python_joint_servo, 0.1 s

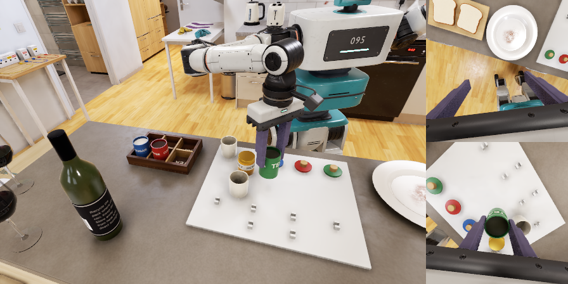R joints 94 69 -80 103 -85 102 15, 432 -371 1041, 0 0 -100, 34 -94 0, 51. L joints 143 26 -114 86 -44 97 -127, 421 131 1235, 0 0 -100, 0 -100 0, 128. Torso joints 396. Base. Camera 866 -566 1445, -79 9 -60, 14 99 -5
right.servo_j([1.640, 1.200, -1.403, 1.799, -1.490, 1.787, 0.264])
right.gripper.move(0.051)
left.servo_j([2.491, 0.447, -1.988, 1.499, -0.773, 1.691, -2.220])
left.gripper.move(0.128)
torso.move(0.396)
base.move(0.000, 0.000, 0.000)

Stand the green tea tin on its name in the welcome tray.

right.servo_j([1.672, 1.307, -1.367, 1.811, -1.467, 1.856, 0.176])
right.gripper.move(0.040)
